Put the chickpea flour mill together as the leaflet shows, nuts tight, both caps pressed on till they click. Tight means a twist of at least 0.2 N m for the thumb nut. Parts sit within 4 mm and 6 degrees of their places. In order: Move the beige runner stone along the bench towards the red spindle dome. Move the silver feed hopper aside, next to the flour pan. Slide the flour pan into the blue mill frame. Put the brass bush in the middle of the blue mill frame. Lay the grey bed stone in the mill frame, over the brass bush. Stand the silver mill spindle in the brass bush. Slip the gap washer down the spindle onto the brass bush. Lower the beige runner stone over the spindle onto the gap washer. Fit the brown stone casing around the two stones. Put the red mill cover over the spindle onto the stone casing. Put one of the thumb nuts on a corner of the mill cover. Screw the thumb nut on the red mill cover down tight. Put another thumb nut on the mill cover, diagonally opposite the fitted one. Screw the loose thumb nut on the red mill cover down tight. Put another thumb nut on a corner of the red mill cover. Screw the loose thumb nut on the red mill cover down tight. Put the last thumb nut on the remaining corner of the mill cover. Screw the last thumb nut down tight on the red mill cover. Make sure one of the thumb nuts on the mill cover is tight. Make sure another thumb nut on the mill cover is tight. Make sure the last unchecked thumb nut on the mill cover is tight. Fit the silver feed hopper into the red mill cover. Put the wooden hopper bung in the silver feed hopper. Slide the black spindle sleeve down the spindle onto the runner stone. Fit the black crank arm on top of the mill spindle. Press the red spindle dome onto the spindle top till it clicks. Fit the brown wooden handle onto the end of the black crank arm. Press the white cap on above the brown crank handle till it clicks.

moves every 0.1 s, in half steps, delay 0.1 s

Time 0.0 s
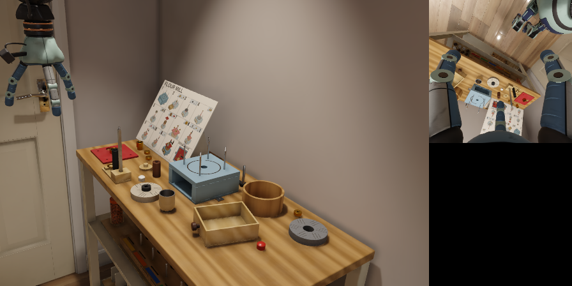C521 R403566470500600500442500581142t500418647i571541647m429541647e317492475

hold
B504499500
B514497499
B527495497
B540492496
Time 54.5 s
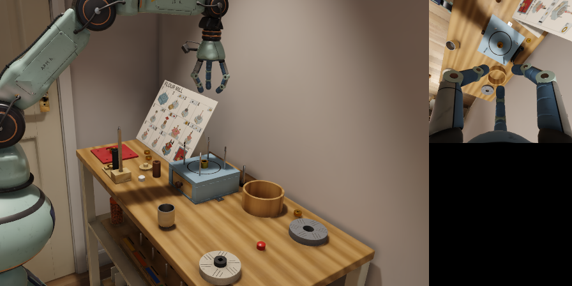C521 R500572554500600500582500557046t500469646i527515646m473515646e422516517

B518471500
B520468500
B521466501
B521465501
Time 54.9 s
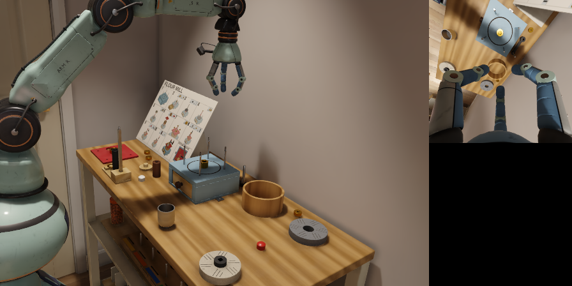C521 R511572549500600500582500557046t500469646i527515646m473515646e435516511

B520466500
B519468500
B517472500
B514477500
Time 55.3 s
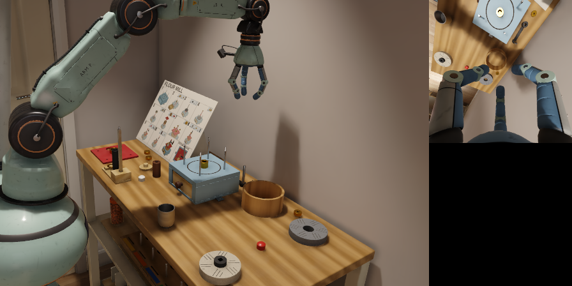C521 R529573540500600500582500557046t500469646i527515646m473515646e450516504

B511483500
B507489500
hold
hold
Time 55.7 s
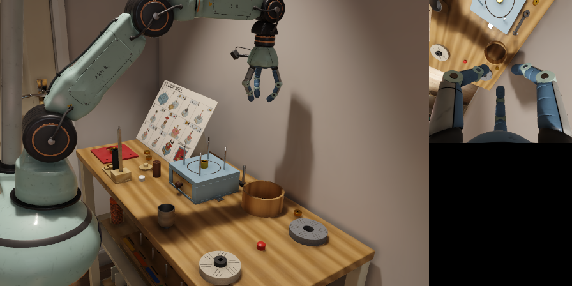C521 R537573537500600500582500557046t500469646i527515646m473515646e459516500

hold
hold
hold
hold
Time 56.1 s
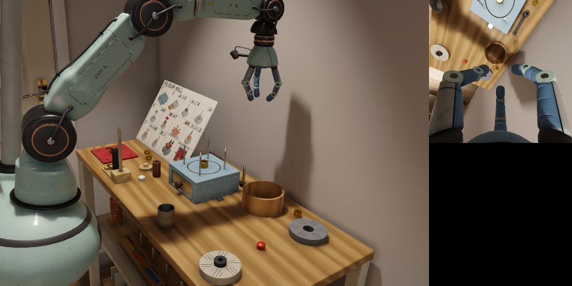C521 R537572537500600500582500557046t500469646i527515646m473515646e459516500

hold
hold
R505494494t500487500i511507500m489507500
R512494484500502500500t500475500i521513500m478513500
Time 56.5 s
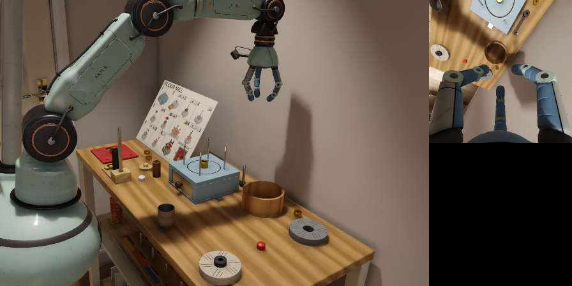C521 R538572536500600500582500557047t500468646i527516646m473516646e459516500

R524520468500504500500t500466500i530517500m470517500
R537554455500504500500t500474500i526515500m474515500
R544572446500504500500t500486500
R544574443500506500500t500493500
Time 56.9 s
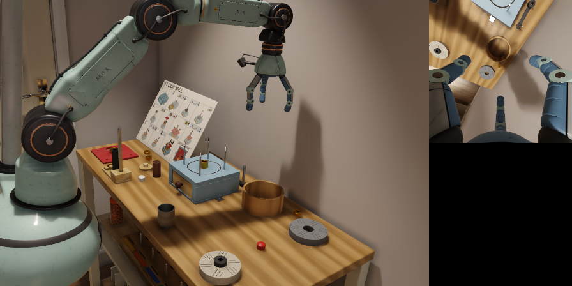C521 R544579529500600500584500555118t500433647i558534647m442534647e462518498

R543574445500506500500
R544574443500506500500
R544574443
R544574443500504497500
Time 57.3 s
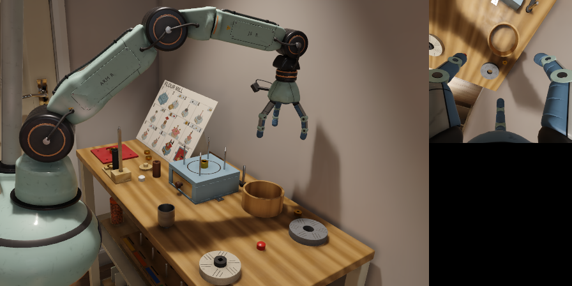C521 R552593518499600500586501551127t500428647i562536647m438536647e469524494

R546574444500506497500
R546574444500506500500
R543572445500506500500
R543574445500506497500
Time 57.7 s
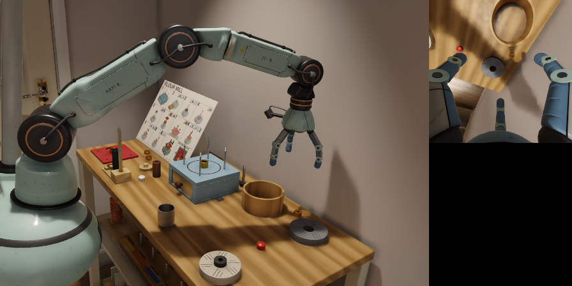C521 R563611504499600500588501548127t500428647i562536647m438536647e478533490

R546574444500506497500
R544576446500506500500
R539578452500504500500
R531578460
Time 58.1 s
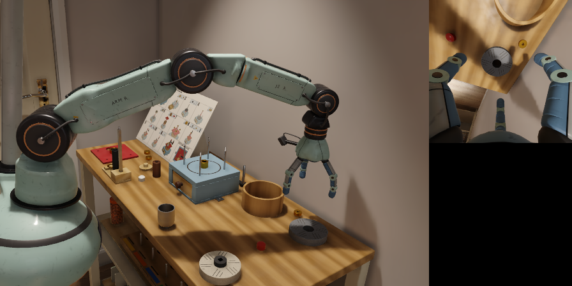C521 R571625493499600500590500544127t500428647i562536647m438536647e487546484

R517562478500502497500
R506544492
R501522498
R500506500
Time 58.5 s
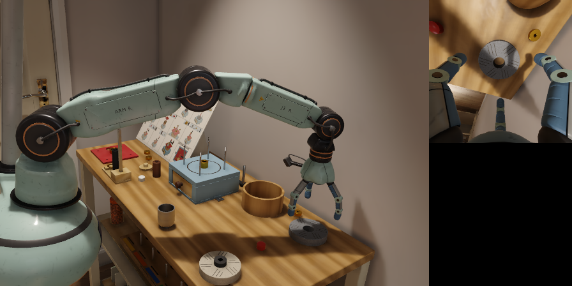C521 R575640488500600500590500543127t500428647i562536647m438536647e491557482

hold
hold
hold
R500514500
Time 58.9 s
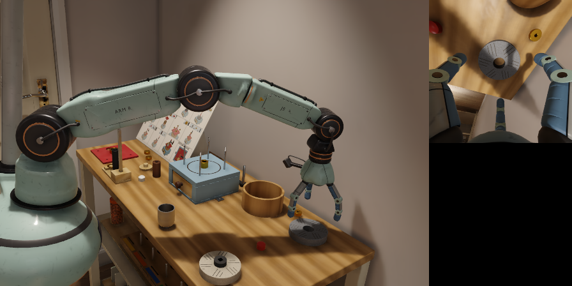C521 R575640488500600500590500543127t500428647i562536647m438536647e491557482

R500528497
R498542496
R498550496
R500550497
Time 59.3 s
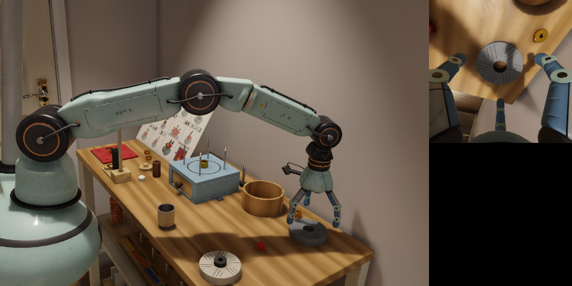C521 R575647487500600500590500543127t500428647i562536647m438536647e492559482

R500544500
R500538500
R500530500
R500518500
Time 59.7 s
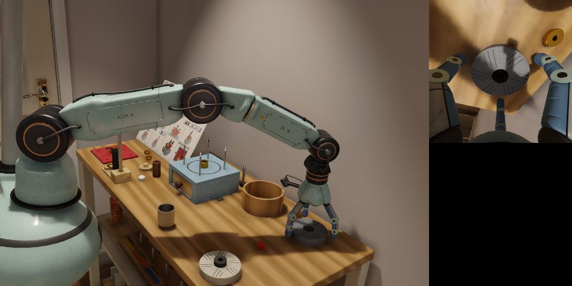C521 R575655487500600500590500543127t500428647i562536647m438536647e493564482

hold
hold
Rt500508500i495497500m504497500
Rt500514500i490494500m510494500
Ri490494500
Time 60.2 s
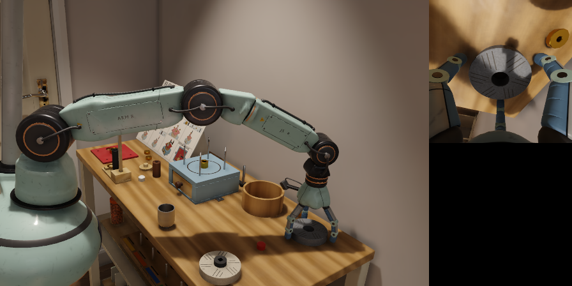C521 R575657487500600500590500543124t500430647i561535647m439535647e493565482

Ri490494500m510495500
Rt500495500i498499500m502499500
Rt500505501i486492500m514492500
Rt500517501i472484498m528484498
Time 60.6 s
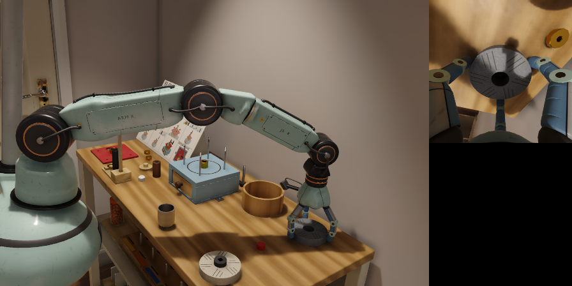C521 R575658487500600500590500543107t500437647i552530646m447530647e493565482

Rt500524499i465480494m535480495
hold
Rm534482495
Ri466482494
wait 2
R498484499
R498464499
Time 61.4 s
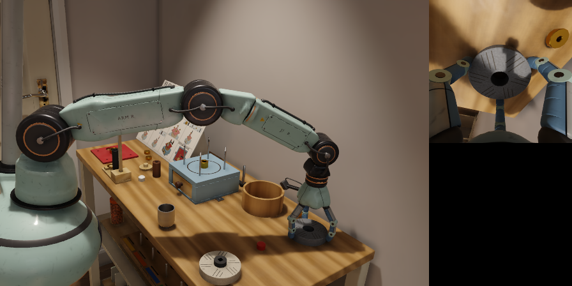C521 R575657487500600500590500543102t500440647i551528647m448529647e493565482

R500428500
R497398500
R495378504
R487380507
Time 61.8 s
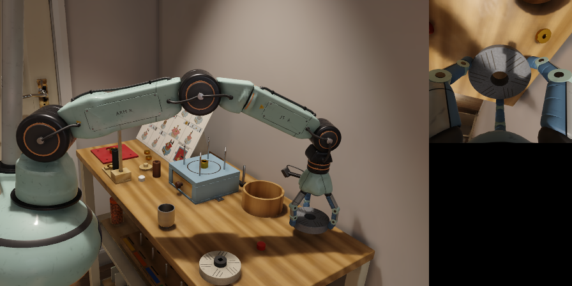C521 R575644487501600500590499543102t500440647i551528647m448528647e491557481

R474382520i465483494m535483495
R459392534499498502500
R439410549499496502500
R424432563502496501500
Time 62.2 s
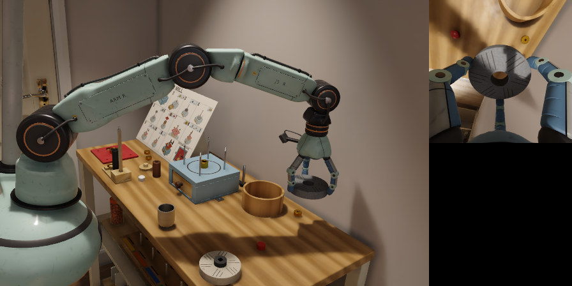C521 R569619491501600500590500543102t500440647i551528647m448529647e484541483

R415458574502494501500
R409476579499494502500
R408488580499494502500
R408494580
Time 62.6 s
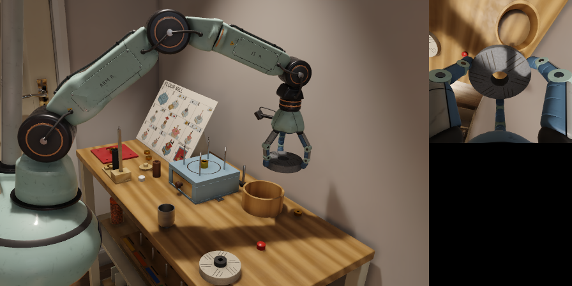C521 R552610506501600500588499547102t500440647i551528647m448529647e470523490

R409498579502496501500
R409496579502494501500
R408496580500494503500
R406496582500494503500
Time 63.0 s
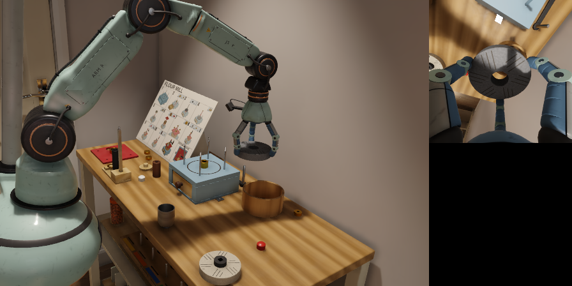C521 R532610524501600500587499550102t500440647i551528647m448529647e457513496

R408496580502494501500
R409498579500494500500
R410510577
R415528574502496501500
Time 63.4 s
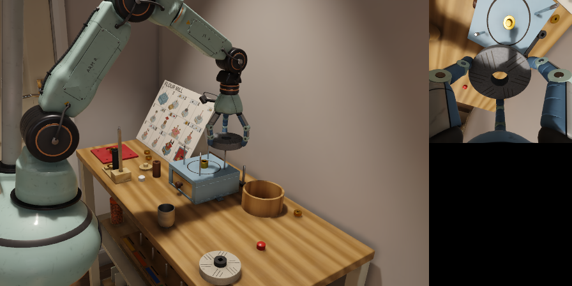C521 R512610542501600500584499554102t500440647i551528647m448529647e446508500

R437556555
R462576533500496503500
R482568514
R495544504i465484494m535484494
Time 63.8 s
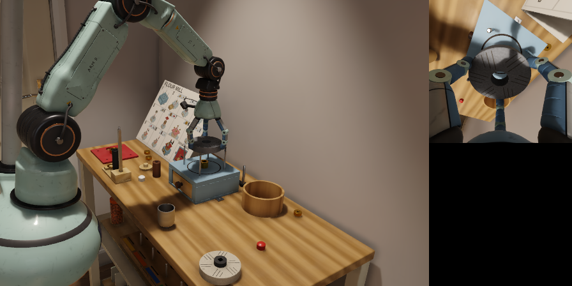C521 R498621554500600500583500556102t500440647i551528647m448529647e444510507

R498518499
hold
hold
R500498500
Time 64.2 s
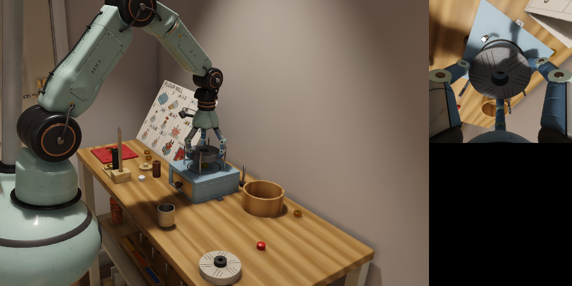C521 R498627555500600500583500556102t500440647i551528647m448529647e446512509

hold
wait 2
R501498498
R503502500
R502506501
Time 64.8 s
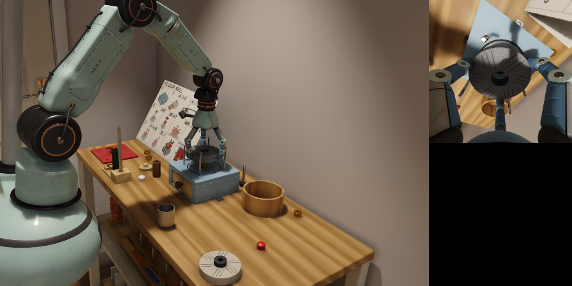C521 R498628555500600500583500556102t500440647i551528647m448529647e446512509

R502506501
R502506501501500498500
R502506501
R500508500i464485494
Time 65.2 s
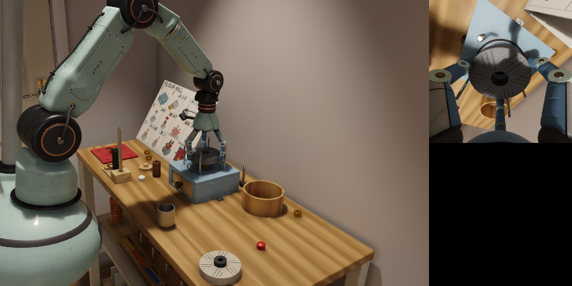C521 R498629555500600500583500556102t500440647i551528647m448529647e447513510

R500508500
R500508500
R500508500
R498508499
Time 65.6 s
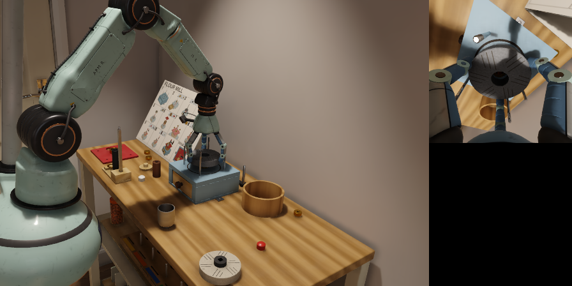C521 R498632555500600500583500556102t500440647i551529647m448529647e448514511

R500496500
R500496500m536485494
hold
hold
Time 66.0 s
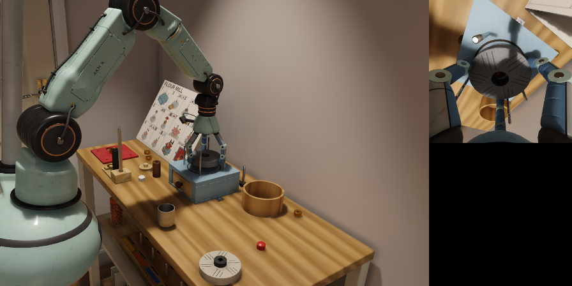C521 R498632555500600500583500556102t500440647i551529647m448529647e448514511

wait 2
R500498500
R500500503
hold
R498500503
R496500502
R496498499
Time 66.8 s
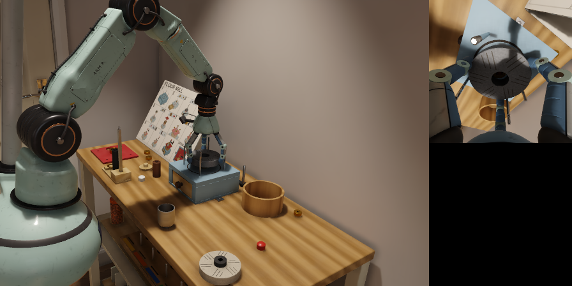C521 R498632555500600500583500556102t500441647i550529647m448529647e448514511

R497500498
R497500498
R498498496
R501496496
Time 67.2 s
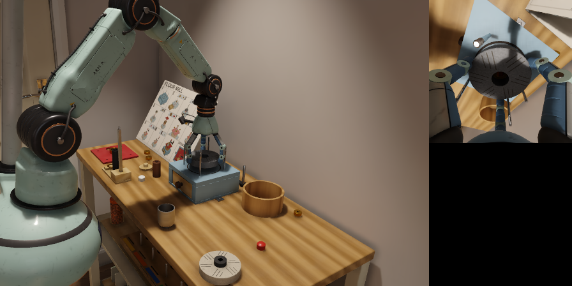C521 R498633555500600500583500556102t500441647i551529647m448529647e448514511

R502496497
R504498498
R504498501
R503496502
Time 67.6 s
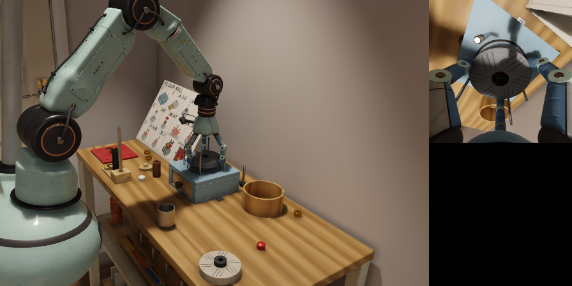C521 R498633555500600500583500556102t500441647i551529647m448529647e448514510

R500496503
R500496503
R499496502
R497496500
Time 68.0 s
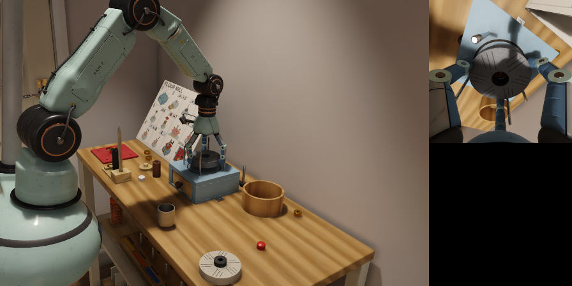C521 R498632555500600500583500556102t500441647i551529647m448529647e449514511

hold
hold
hold
R498500499
R500502500
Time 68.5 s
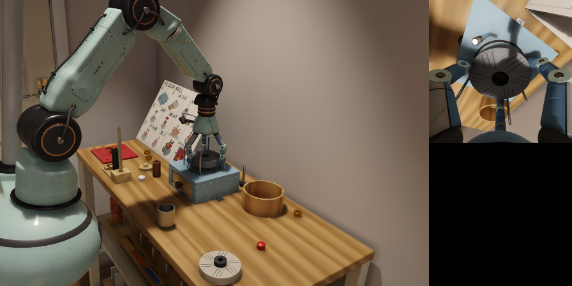C521 R498632555500600500583499556102t500441647i551529647m448530647e448514511

R500506500
R500506500
R498508499
R498508499t500520499i463484494m537485494
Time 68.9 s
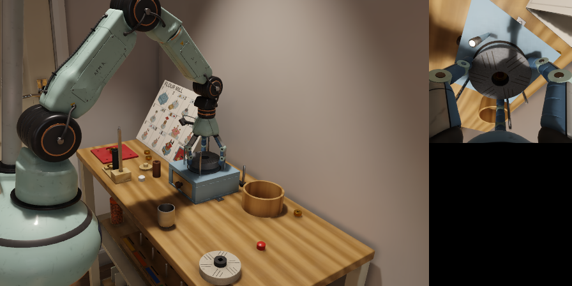C521 R498634555500600500583500556102t500441647i551529647m448530647e449514511

R500508500
R500508500
R500508500
R498506499
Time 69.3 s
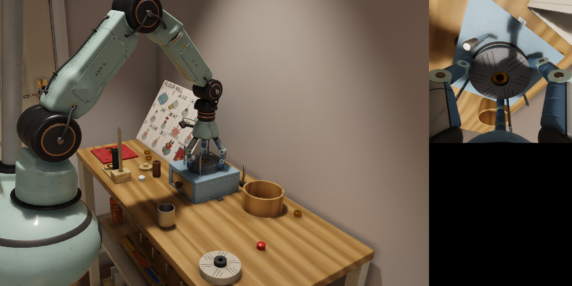C521 R498637555500600500583500556102t500441647i551529647m448530647e450516512

R500502500
hold
R500498500
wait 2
R500502500t500510500i481492499m519492499
Rt500499500i500500501m500500501
Rt500498500i502501500m498501500
Rt500496500i503502500m497502500
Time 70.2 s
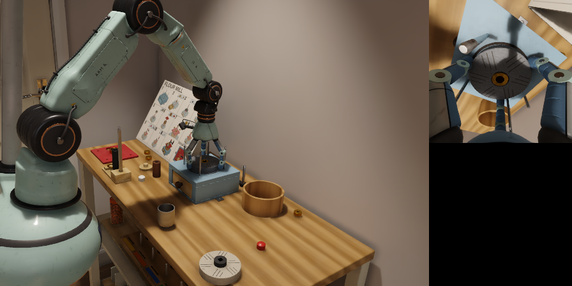C521 R498638555500600500583500556104t500440647i552530647m448530647e450516513

Rt500492500i506504500m494504500
Ri506504500m493504500
Rt500496499m497502499
Rt500500499
